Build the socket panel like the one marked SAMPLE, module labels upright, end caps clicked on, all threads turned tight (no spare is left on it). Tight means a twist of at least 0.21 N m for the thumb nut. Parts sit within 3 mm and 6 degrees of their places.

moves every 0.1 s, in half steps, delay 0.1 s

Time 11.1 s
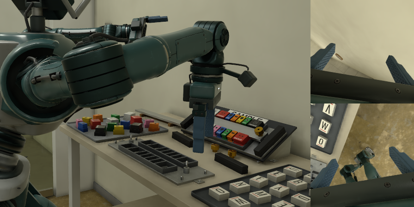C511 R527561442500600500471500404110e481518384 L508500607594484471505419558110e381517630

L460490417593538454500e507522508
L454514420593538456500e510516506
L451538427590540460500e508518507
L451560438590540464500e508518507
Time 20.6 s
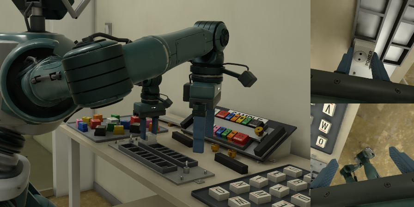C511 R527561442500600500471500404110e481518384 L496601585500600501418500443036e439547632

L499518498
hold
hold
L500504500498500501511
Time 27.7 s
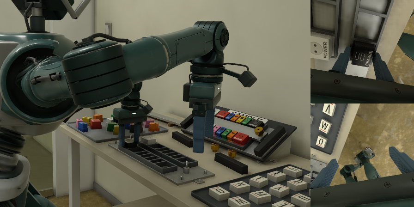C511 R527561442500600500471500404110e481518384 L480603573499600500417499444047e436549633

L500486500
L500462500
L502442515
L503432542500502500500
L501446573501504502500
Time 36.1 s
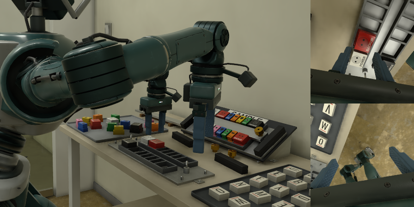C511 R527561442500600500471500404110e481518384 L500590580500600501433500426047e445545630

L449492592502402499500
L445500594500398500500
L445500594500398500500
L445500594502398499500
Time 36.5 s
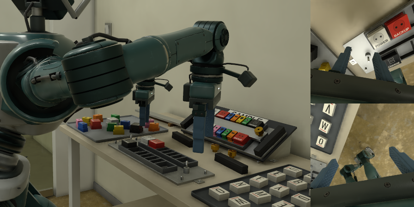C511 R527561442500600500471500404110e481518384 L489589600500600500498500400047e424541637

L447500593502398499500
L445500594503398501500
L445500594503398501500
L447500593502398499500
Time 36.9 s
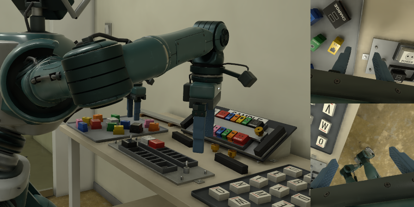C511 R527561442500600500471500404110e481518384 L478589619500600500566500424047e405535638

L446500595502398499500
L445500594500398500500
L445500594501398502500
L445500594503398501500e454482487
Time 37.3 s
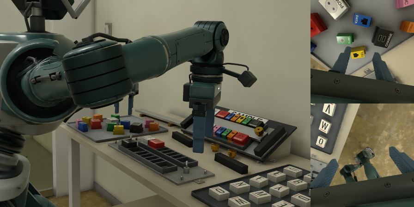C511 R527561442500600500471500404110e481518384 L466589638500600500599500488047e392528635

L448504590503402501503
L453512582502410499500
L462524563500430500500
L478536538502458499500
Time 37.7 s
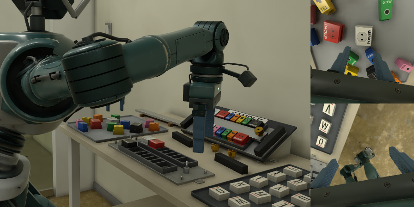C511 R527561442500600500471500404110e481518384 L457591655500600499587500549050e386526633

L491534517503482501500
L496518505
L500504500500500500500
hold
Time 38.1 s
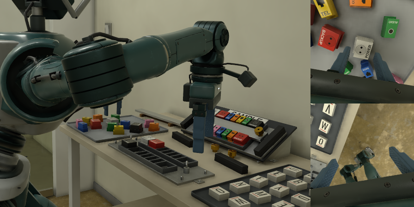C511 R527561442500600500471500404110e481518384 L455596657500600500583500557050e386526633

hold
L503516501
L504532500
L503540501
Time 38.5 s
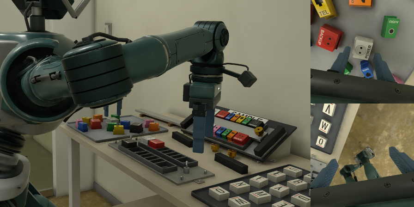C511 R527561442500600500471500404110e481518384 L456599657500600500583500556050e387526634

L502536499
L499522498
hold
hold
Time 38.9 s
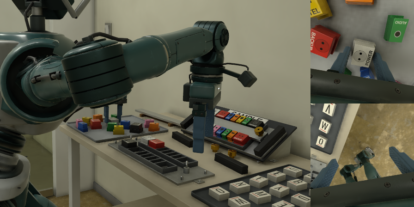C511 R527561442500600500471500404110e481518384 L456604657500600500583500556050e388527634

L500498500500500500476
hold
L501500502
hold
hold
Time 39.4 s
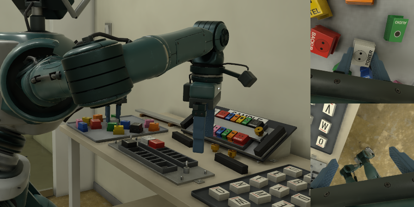C511 R527561442500600500471500404110e481518384 L456604657500600500583500556036e388527634

hold
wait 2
L500472500
L501442497500504500500
L505418485500514500500
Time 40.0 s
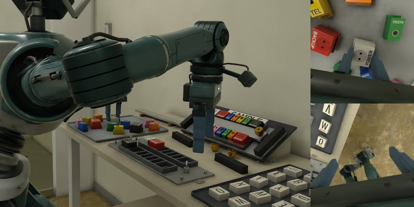C511 R527561442500600500471500404110e481518384 L456598657500600500583500556036e387526633

L512416465500532500500
L522440434498562501500
L530474407498588501500e507514505
L535496392498602501500e516516507
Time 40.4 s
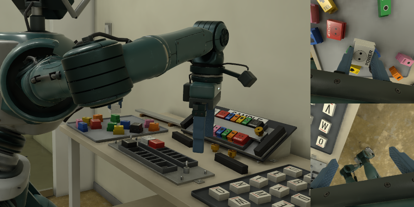C511 R527561442500600500471500404110e481518384 L460586645500600500598500518036e386526633

L537500391497606499500
L536502390498604501500
L536500390497604499500
L536500390498604501500
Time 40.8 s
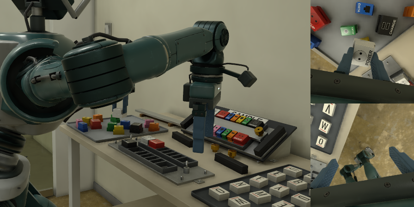C511 R527561442500600500471500404110e481518384 L468586622500600501584500446036e394529636

L536500390498606501500
L536500390498606501500
L536500390497604499500
L536500390497604499500e605534498
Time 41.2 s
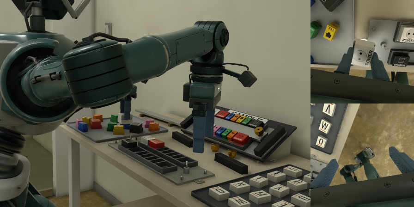C511 R527561442500600500471500404110e481518384 L475586599500600501524501403036e411537638

L536500390498604501500e616532489
L536500390498604501500e623530478
L535502392498602501500e624530466
L534506398497596499500e612526459
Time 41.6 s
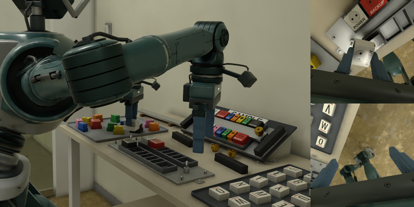C511 R527561442500600500471499404110e481518384 L482586576500600501451500413036e436543634

L529512410497586499500e598522453
L520526438498560501500e562520467
L509538467498532501500
L503530489
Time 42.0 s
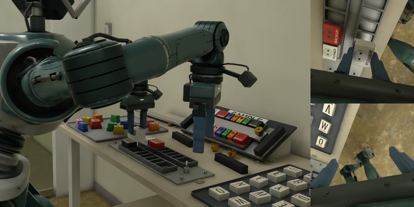C511 R527561442500600500471500404110e481518384 L487591563499600500418500443036e451548627

L501512497499502498500
L500500500
hold
L498502501
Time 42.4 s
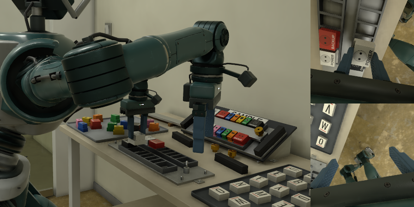C511 R527561442500600500471500404110e481518384 L487593562500600500417500444036e450548627

L498516501
L500532500
L500536500
L500532500502500499500
